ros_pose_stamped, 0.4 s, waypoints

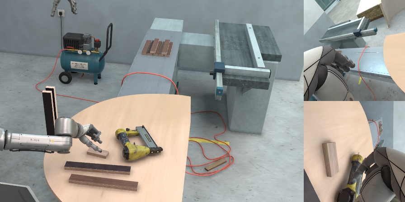R 401 -614 978, 55 -41 -73, 55 84 -5, 37, tips 13 14 134, 16 87 136, 7 47 80, -11 44 72. L 543 -28 1415, 0 0 -100, -100 0 0, 104, tips 9 10 133, 25 -112 135, 6 -113 135, -11 -113 131. Camera -252 -1803 1986, 54 68 -49, 80 -60 4
right_pose: {position: {x: 0.4008, y: -0.6145, z: 0.9781}, orientation: {x: 0.256, y: 0.894, z: -0.129, w: 0.345}}
right_gripper: {position: 0.0372}
right_thumb: {thumb_x: 0.0125, thumb_y: 0.0137, thumb_z: 0.1340}
right_index: {index_x: 0.0165, index_y: 0.0874, index_z: 0.1356}
right_middle: {middle_x: 0.0066, middle_y: 0.0469, middle_z: 0.0803}
right_ring: {ring_x: -0.0111, ring_y: 0.0438, ring_z: 0.0716}
left_pose: {position: {x: 0.5433, y: -0.0278, z: 1.4154}, orientation: {x: 0.707, y: -0.707, z: -0.001, w: 0.000}}
left_gripper: {position: 0.1037}
left_thumb: {thumb_x: 0.0088, thumb_y: 0.0099, thumb_z: 0.1331}
left_index: {index_x: 0.0249, index_y: -0.1125, index_z: 0.1348}
left_middle: {middle_x: 0.0065, middle_y: -0.1126, middle_z: 0.1353}
left_ring: {ring_x: -0.0114, ring_y: -0.1132, ring_z: 0.1313}

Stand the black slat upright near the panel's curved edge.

right_pose: {position: {x: 0.3730, y: -0.6389, z: 0.9861}, orientation: {x: 0.329, y: 0.880, z: -0.119, w: 0.321}}
right_gripper: {position: 0.0378}
right_thumb: {thumb_x: 0.0128, thumb_y: 0.0136, thumb_z: 0.1340}
right_index: {index_x: 0.0165, index_y: 0.0875, index_z: 0.1356}
right_middle: {middle_x: 0.0073, middle_y: 0.0470, middle_z: 0.0804}
right_ring: {ring_x: -0.0111, ring_y: 0.0440, ring_z: 0.0717}
left_pose: {position: {x: 0.5435, y: -0.0279, z: 1.4155}, orientation: {x: 0.707, y: -0.707, z: -0.001, w: 0.000}}
